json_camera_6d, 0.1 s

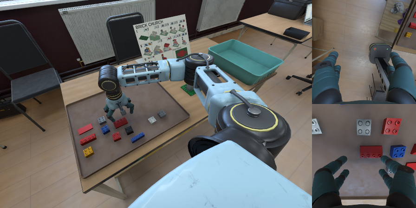R -168 42 611, -4 58 81, -86 40 -33, 75, tips 19 -45 131, 19 45 131, -19 45 131, -19 -45 131. L -483 205 143, 0 64 77, 72 -53 45, 112, tips 19 66 131, 19 -66 131, -19 -66 131, -19 66 131. Head -44 50. Camera 556, 0 -64 -77
{"right": {"position": [-0.168, 0.042, 0.611], "rotation": [0.516, 0.709, -0.481, -0.855, 0.399, -0.330], "gripper": 0.075, "thumb": [0.019, -0.045, 0.131], "index": [0.019, 0.045, 0.131], "middle": [-0.019, 0.045, 0.131], "ring": [-0.019, -0.045, 0.131]}, "left": {"position": [-0.483, 0.205, 0.143], "rotation": [-0.696, -0.551, 0.461, 0.718, -0.532, 0.448], "gripper": 0.112, "thumb": [0.019, 0.066, 0.131], "index": [0.019, -0.066, 0.131], "middle": [-0.019, -0.066, 0.131], "ring": [-0.019, 0.066, 0.131]}, "head": [-0.769, 0.873]}

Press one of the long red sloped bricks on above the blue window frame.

{"right": {"position": [-0.187, 0.054, 0.608], "rotation": [0.522, 0.709, -0.475, -0.852, 0.401, -0.338], "gripper": 0.075, "thumb": [0.019, -0.045, 0.131], "index": [0.019, 0.045, 0.131], "middle": [-0.019, 0.045, 0.131], "ring": [-0.019, -0.045, 0.131]}, "left": {"position": [-0.483, 0.205, 0.143], "rotation": [-0.696, -0.550, 0.461, 0.718, -0.534, 0.447], "gripper": 0.112, "thumb": [0.019, 0.066, 0.131], "index": [0.019, -0.066, 0.131], "middle": [-0.019, -0.066, 0.131], "ring": [-0.019, 0.066, 0.131]}, "head": [-0.768, 0.873]}
